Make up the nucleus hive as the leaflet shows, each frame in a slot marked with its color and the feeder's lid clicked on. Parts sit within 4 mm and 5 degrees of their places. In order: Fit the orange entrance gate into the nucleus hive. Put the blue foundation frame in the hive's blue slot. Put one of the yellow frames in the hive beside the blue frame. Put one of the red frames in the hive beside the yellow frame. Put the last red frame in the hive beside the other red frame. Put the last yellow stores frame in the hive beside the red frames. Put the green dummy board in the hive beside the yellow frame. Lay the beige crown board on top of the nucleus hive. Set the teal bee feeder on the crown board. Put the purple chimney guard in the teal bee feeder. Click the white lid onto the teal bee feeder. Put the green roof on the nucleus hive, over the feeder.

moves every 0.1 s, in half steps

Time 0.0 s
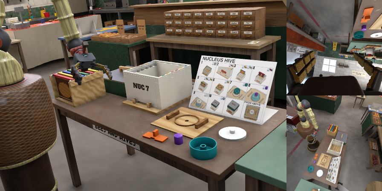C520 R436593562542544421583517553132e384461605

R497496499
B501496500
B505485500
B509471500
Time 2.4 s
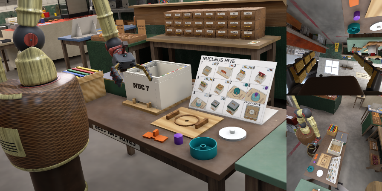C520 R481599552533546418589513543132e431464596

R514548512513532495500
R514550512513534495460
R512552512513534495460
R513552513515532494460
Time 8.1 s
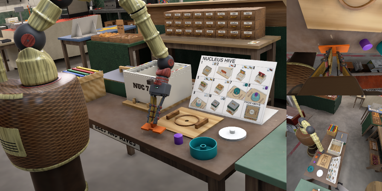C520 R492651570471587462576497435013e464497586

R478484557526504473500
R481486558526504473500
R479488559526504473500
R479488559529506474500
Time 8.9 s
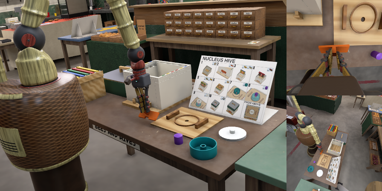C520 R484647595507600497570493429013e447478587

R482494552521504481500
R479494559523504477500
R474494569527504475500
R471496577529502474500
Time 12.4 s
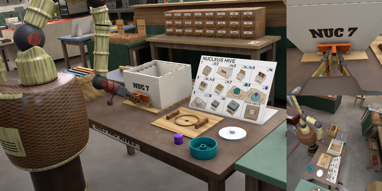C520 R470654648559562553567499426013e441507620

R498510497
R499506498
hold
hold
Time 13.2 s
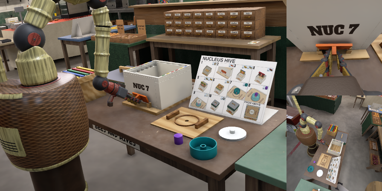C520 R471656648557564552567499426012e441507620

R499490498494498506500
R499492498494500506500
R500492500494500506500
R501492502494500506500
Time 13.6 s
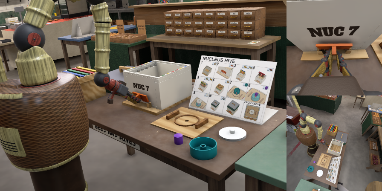C520 R471655648554568549568499426012e441503619

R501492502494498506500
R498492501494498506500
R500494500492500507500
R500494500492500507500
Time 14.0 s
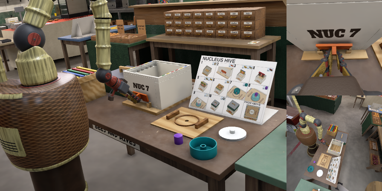C520 R471654648551573546568499427012e440498619

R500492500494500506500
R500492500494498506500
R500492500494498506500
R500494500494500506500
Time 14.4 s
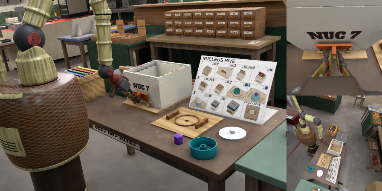C520 R471653649547577543569498428012e439494619

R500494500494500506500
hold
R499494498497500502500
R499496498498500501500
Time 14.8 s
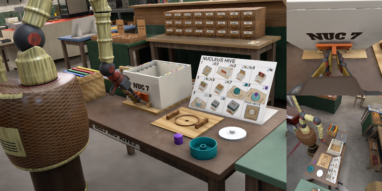C520 R472652649544580540569498428012e439492619

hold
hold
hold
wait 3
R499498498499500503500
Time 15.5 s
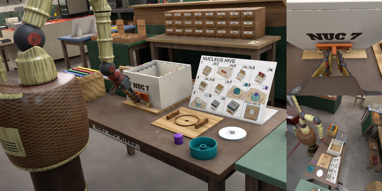C520 R472652649544580540569498428012e439492619

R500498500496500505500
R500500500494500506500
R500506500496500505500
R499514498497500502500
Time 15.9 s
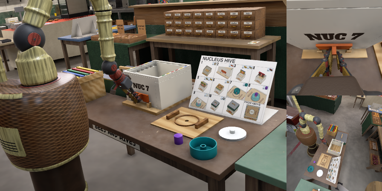C520 R472654649541583538569499428012e439491619

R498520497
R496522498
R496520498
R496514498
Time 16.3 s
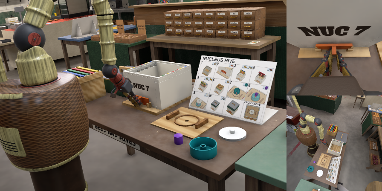C520 R472659649541583537569498428012e440495620

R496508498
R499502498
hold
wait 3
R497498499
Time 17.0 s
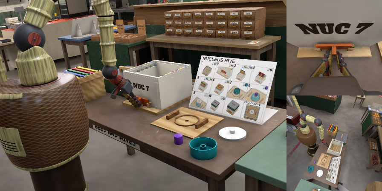C520 R472660648541583537569498428012e441497621

R497500499500500500511
hold
hold
hold
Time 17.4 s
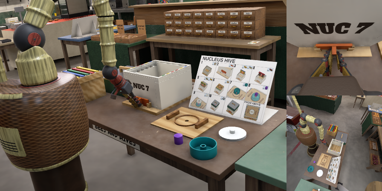C520 R471660649541583537570498428013e441497621

hold
hold
hold
hold
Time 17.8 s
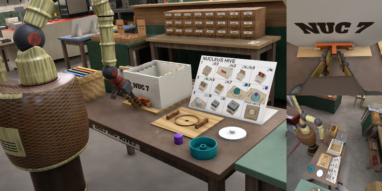C520 R471660648541584537569498428023e441497621

R499494498
R495480496
R490460494
R476438498498494501500
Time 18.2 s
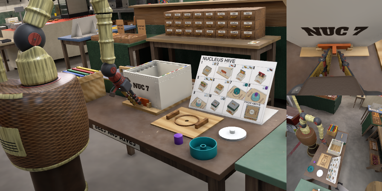C520 R470655648540584537570498428024e439493620

R458426508494486501500
R441432530489478502500
R424448552486470504500
R421456563484466505500
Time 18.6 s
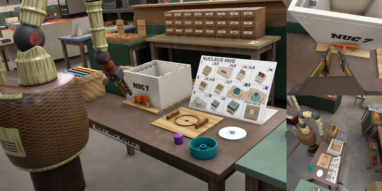C520 R457642655533587536581494442024e428479621

R423456562484464505500
R423454562486462504500
R421454559487462501500
R422454560487464501500
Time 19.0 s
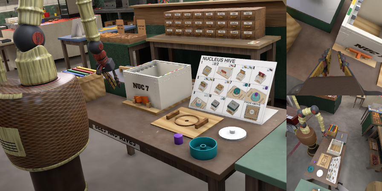C520 R441633668522592533594489466024e413468624

R420454561488464503500
R421454563488462503500
R421454563488462500500
R419456564488464500500
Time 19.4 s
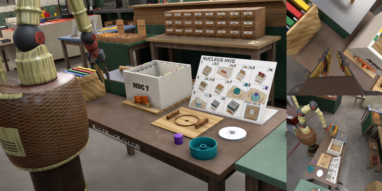C520 R424624682514595529599488493024e400461626

R416456566488464500500
R414460567488464500500
R411462569488464500500
R410470567488464500500
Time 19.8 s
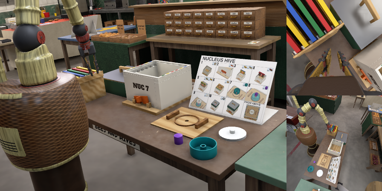C520 R407616696507597523597488520024e389457629

R412474566487464501500
R414480567487466501500
R415484569488468503500
R414492567486468504500
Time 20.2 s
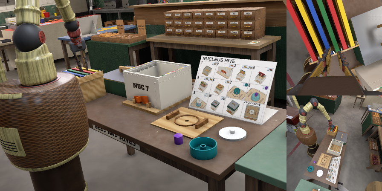C520 R388613711503599514589491544024e380460636

R415498564485468502500
R424504559487472501500
R435508550489476502500
R450510537492482502500
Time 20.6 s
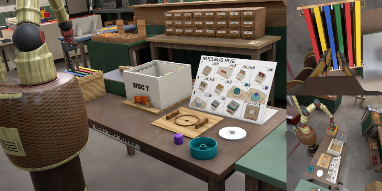C520 R372615724501600503579497562024e372468646

R463508529497486502500
R473504521498490501500
R480502514498492501500
R485500509498494501500
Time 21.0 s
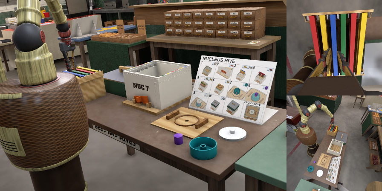C520 R367617728500600501574499567024e369473651

R491500505
R497498502
hold
hold
R501496497500500500500
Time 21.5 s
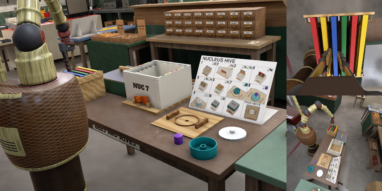C520 R366617729500600500574500568024e368474652

hold
hold
hold
hold
R503496493
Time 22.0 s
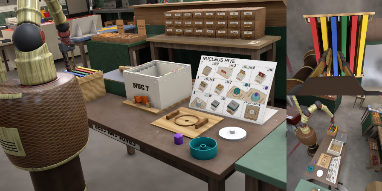C520 R366617729500600500574500568024e368474652

hold
hold
hold
R505508497
R508520498
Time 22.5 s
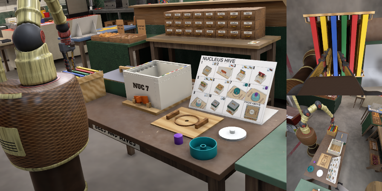C520 R366618729500600500574500568024e369474652

R506524499
R502518499500500500486
R500512496
R500506496
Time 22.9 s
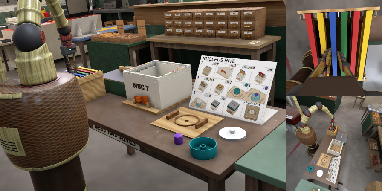C520 R367623729500600500574500568024e369477654

R501500497
hold
hold
hold
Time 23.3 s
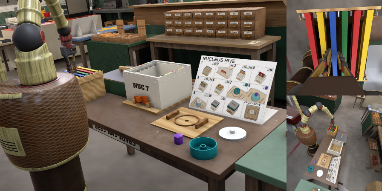C520 R367624729500600500574500568019e369478655

hold
hold
R501480497
R501462497
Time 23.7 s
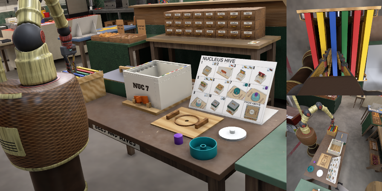C520 R367623729500600500574500568018e369477654

R501438497
R499424494
R500406496
R500394496
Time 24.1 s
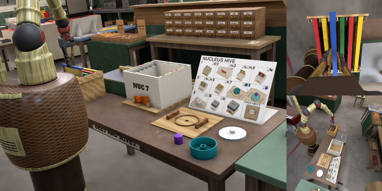C520 R367608729500600500574499568018e369468648

R501388497
R501388497
R509390495
R522396494
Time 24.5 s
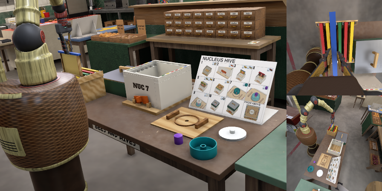C520 R368585729500600500574499568018e370458638

R553420487
R581446480
R600472476
R606484474
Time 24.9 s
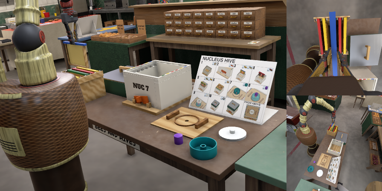C520 R383572726500600500574500568018e376452632

R605494473
R605496473
R605498473
R605498473
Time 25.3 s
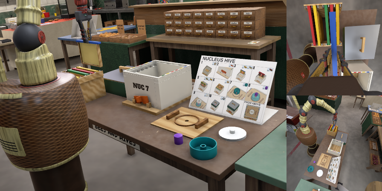C520 R403572721500600500574500568018e386451629

R606498474
R606496474
R605496473
R603498474
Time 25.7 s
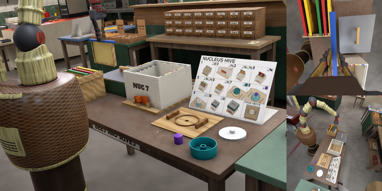C520 R429573715500600500574500568018e395452627

R604498475
R606498474
R606498474
R605496473
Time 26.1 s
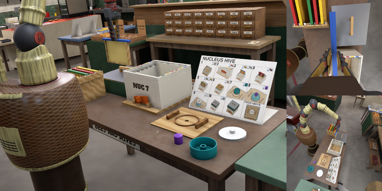C520 R452573710500600500574500568018e406455627

R605498473
R604498475
R604498475
R606496474
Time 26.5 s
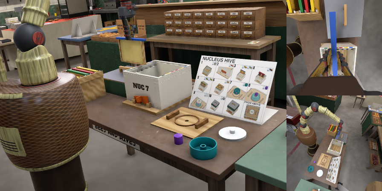C520 R474573705500600500574500568018e417460627

R605496473
R605498473
R603498474
R601498475
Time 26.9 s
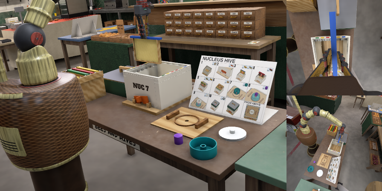C520 R497574700500600500574500568018e429467627

R591498476
R581496480
R563496484
R547496489
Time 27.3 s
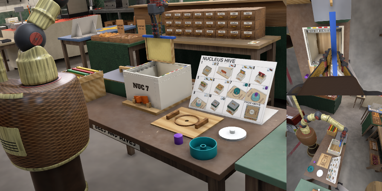C520 R515574696500600500574500568018e439475627

R533496492
R521496492
R514494496
R508496498
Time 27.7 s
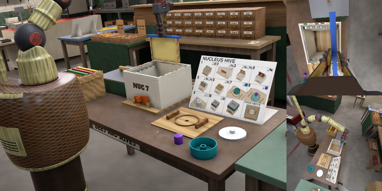C520 R522574694500600500574500568018e443479627

R503496498
hold
hold
hold
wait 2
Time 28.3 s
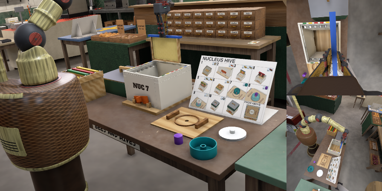C520 R523574694500600500574500568018e443480627

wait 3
R493496500
R491496501
hold
hold
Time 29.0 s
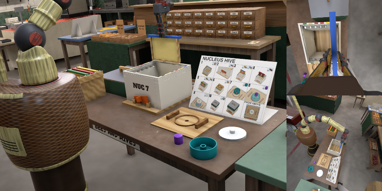C520 R522574694500600500574500568018e443479627

R496494498
hold
R499506498
R501524497
R501552497499500498500
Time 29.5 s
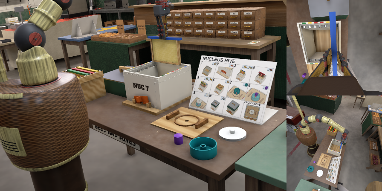C520 R522578694500600500574500568018e443481627

R499574498
R497590499
R497596499
R497594499
